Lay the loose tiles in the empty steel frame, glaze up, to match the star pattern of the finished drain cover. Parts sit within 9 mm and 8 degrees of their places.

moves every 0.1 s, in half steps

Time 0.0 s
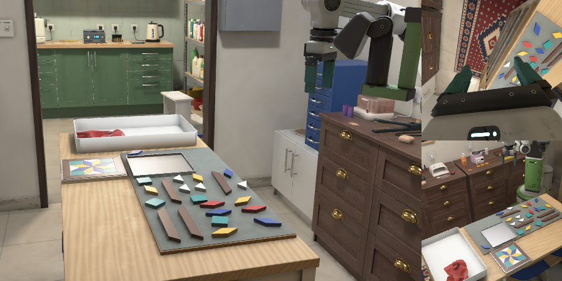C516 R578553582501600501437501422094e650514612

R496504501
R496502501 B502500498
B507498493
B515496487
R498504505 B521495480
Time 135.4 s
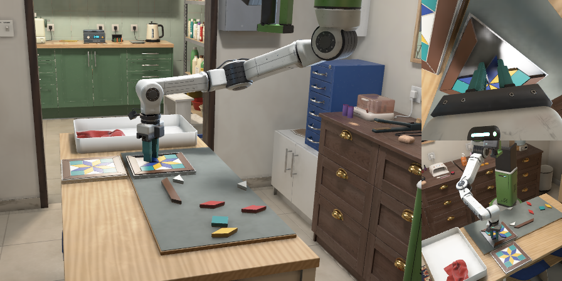C516 R455629650500600501550499587027e530561684

hold
R500502500500500500510
R500502500500500500506
hold
hold
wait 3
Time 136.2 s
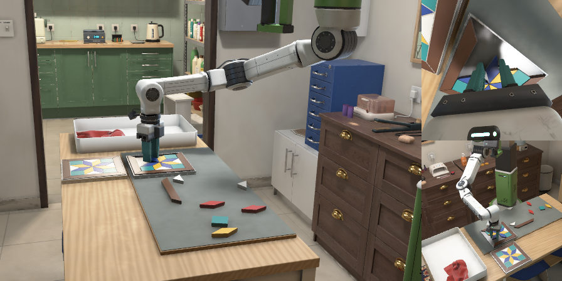C516 R455629650500600501550499587033e530561684

hold
R500496500
R500484500
R503478492500500500514
R511482478500498500500
R519488460500496500500
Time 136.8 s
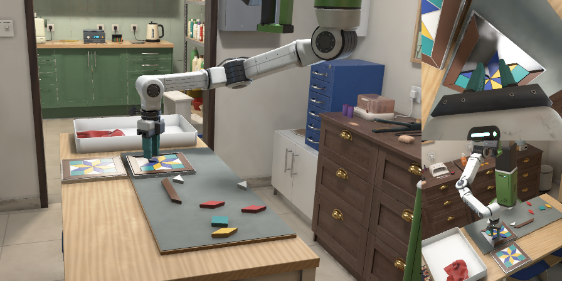C516 R456625647500600501549500587033e529560685

R528492441500494500500
R538496422500492500500
R542498412500490500500
R545500407499490498500
R547502406499490498500e488514470
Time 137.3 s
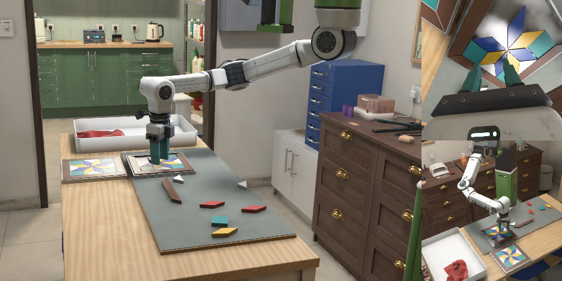C516 R464623629500600501543500590047e528561681

R548502404500490500500
R546502404500490500500
R547502406499490498500
R547502406499490498500
R547502406500490500500
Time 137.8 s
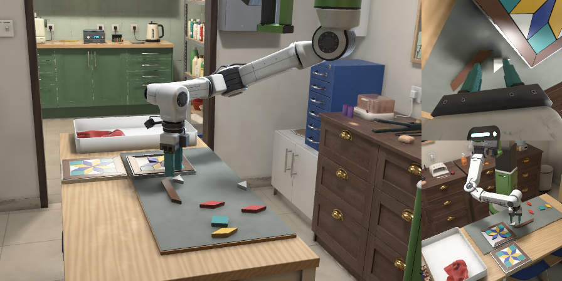C516 R478623601500600501534499594047e523564670

R547502406500490500500
R547502406500490500500
R546502404498490501500
R546502404498490501500e485508431
R545502407500490500500
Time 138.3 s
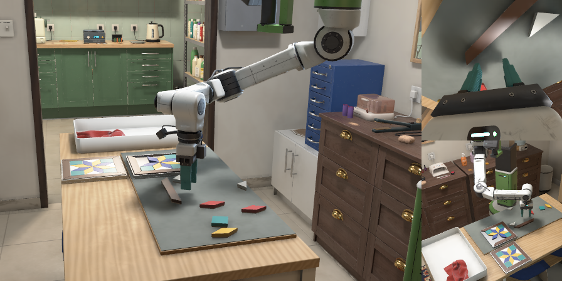C516 R490623575500600500525500597047e518566653

R547502406500490500500
R547500406500490500500
R547502406500490500500
R545502407498490501500
R542504412498492501500
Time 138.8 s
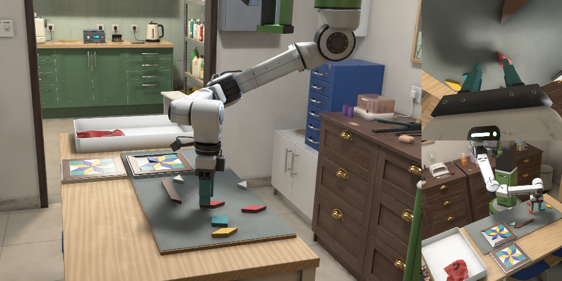C516 R502623550500600501515499599047e515565631

R539506420500492500500
R531508436500492500500
R521510455
R511510474497498499500
R506508489
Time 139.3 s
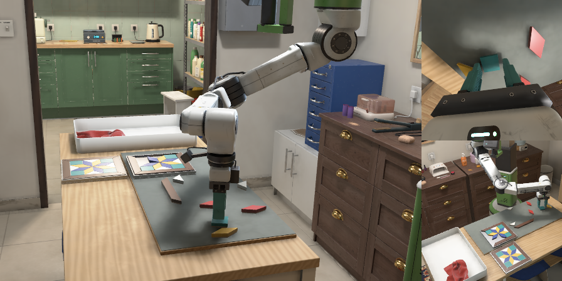C516 R509625534500600500510500599047e517565616

R503504497
hold
hold
hold
R500518500501498502500
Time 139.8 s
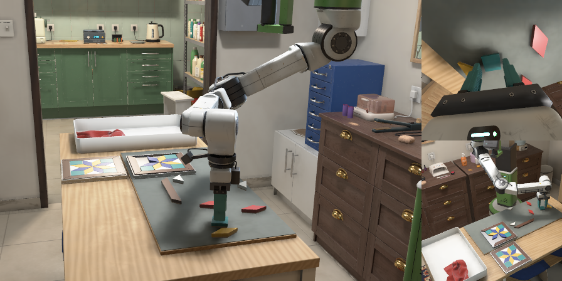C516 R509625534500600500510500599047e517565616

R500530500501498502489
R502526499
R500514500
hold
hold
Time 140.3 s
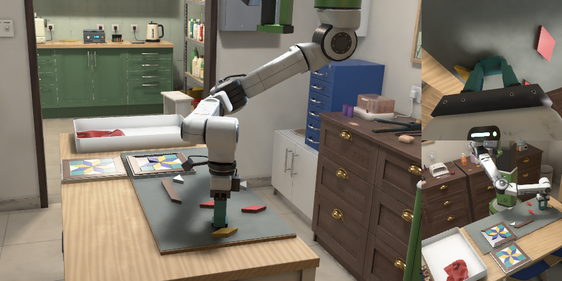C516 R509630534499600500509500600040e518567616

hold
hold
R500502500500500500496
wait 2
R500486500
R499470503
R493468514
R483474528500498500500
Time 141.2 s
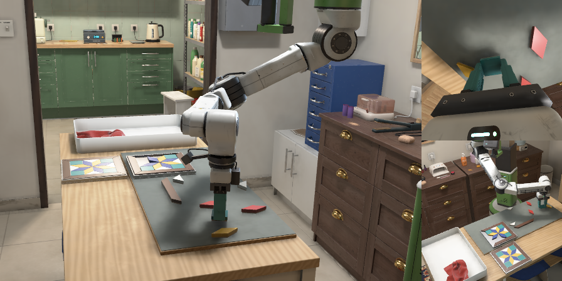C516 R509625535499600500509500600040e517565617

R472482550500494500500e491496547
R463490569502494499500
R455496582501492497500
R450498591500492500500
R450500595500492500500
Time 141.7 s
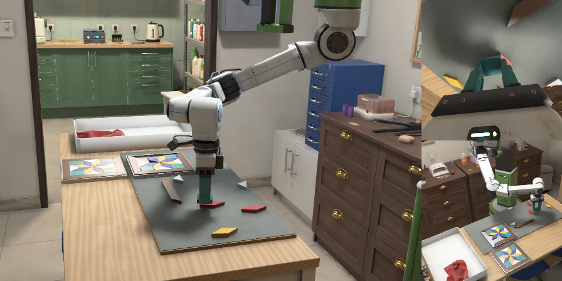C516 R499622554500600500503500600040e515564635

R450502595500492500500
R447502594500492500500
R447502594500492500500
R449502594502492499500e510492569
R449500594502492499500e513492564
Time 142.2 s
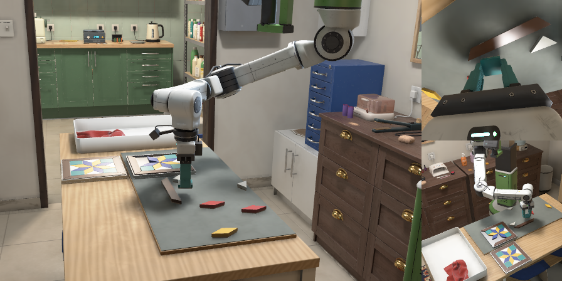C516 R485622580500600500495500600040e517562656

R447500594500492500500
R447502594500492500500
R447502594500492500500
R448502592500492500500
R449502594501492502500
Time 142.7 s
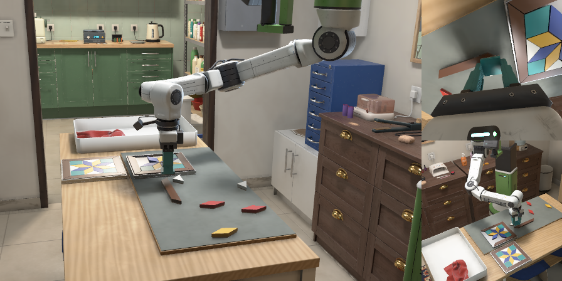C516 R471622605500600500488500599040e521559671

R449502594501490502500
R447500594500490500500
R447502594500492500500
R447502594501492502500
R450502591501492502500
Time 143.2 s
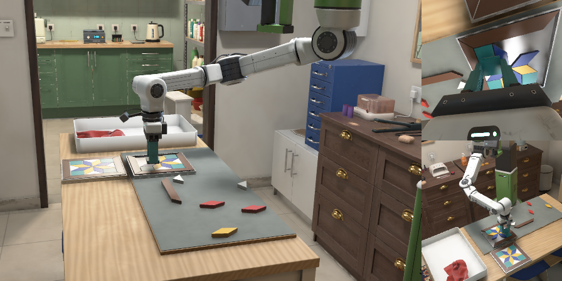C516 R459622629500600500480500598040e524555679

R454504585500494500500
R461510574500494500500
R471514552
R481514533501496502500
R490512517
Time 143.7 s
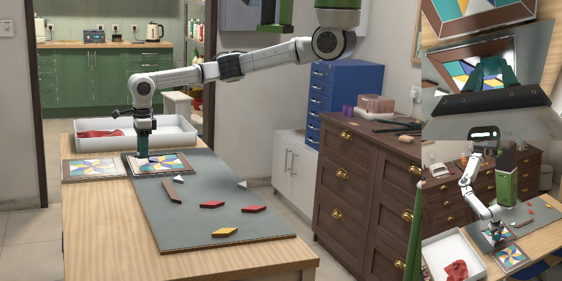C516 R449624648500600500475500597040e524554680

hold
R498504501
hold
hold
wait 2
R502504499
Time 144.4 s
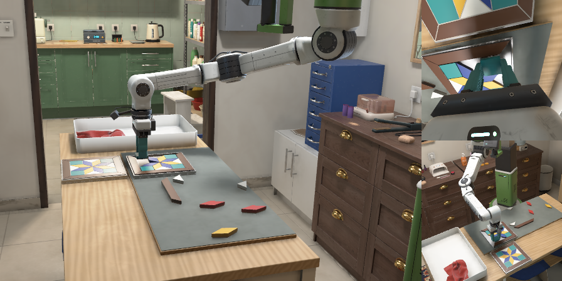C516 R447625649499600500474500597040e524554680

R502508499
R500512500
R500514500499500498500
R500514500
R500512500
